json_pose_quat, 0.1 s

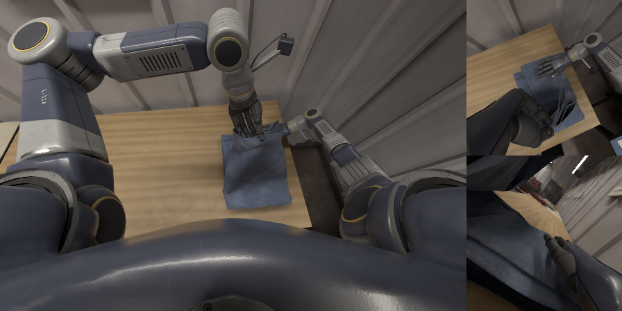R 470 -166 872, -4 33 -94, -8 94 33, 29, tips 56 104 74, 27 143 97, 5 153 102, -17 144 97, -40 123 85. L 323 -74 1192, -61 -38 -69, -72 -9 69, 2, tips 15 -34 126, 21 -51 126, 4 -50 127, -13 -48 122, -27 -48 109. Base. Head 0 66. Camera 94 -1 1565, 41 0 -91, 0 -100 0
{"right": {"position": [0.470, -0.166, 0.872], "rotation": [0.013, 0.043, -0.985, -0.169], "gripper": 0.029, "thumb": [0.056, 0.104, 0.074], "index": [0.027, 0.143, 0.097], "middle": [0.005, 0.153, 0.102], "ring": [-0.017, 0.144, 0.097], "little": [-0.040, 0.123, 0.085]}, "left": {"position": [0.323, -0.074, 1.192], "rotation": [0.368, 0.725, -0.566, -0.135], "gripper": 0.002, "thumb": [0.015, -0.034, 0.126], "index": [0.021, -0.051, 0.126], "middle": [0.004, -0.050, 0.127], "ring": [-0.013, -0.048, 0.122], "little": [-0.027, -0.048, 0.109]}, "base": [0.000, 0.000, 0.000], "head": [0.001, 1.150]}

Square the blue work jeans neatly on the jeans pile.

{"right": {"position": [0.471, -0.163, 0.869], "rotation": [0.009, 0.037, -0.985, -0.171], "thumb": [0.056, 0.104, 0.075], "index": [0.027, 0.144, 0.097]}, "left": {"position": [0.324, -0.074, 1.193], "rotation": [0.369, 0.725, -0.566, -0.135], "gripper": 0.000, "thumb": [0.017, -0.054, 0.118], "index": [0.020, -0.040, 0.121], "middle": [0.005, -0.042, 0.123], "ring": [-0.013, -0.047, 0.122]}}
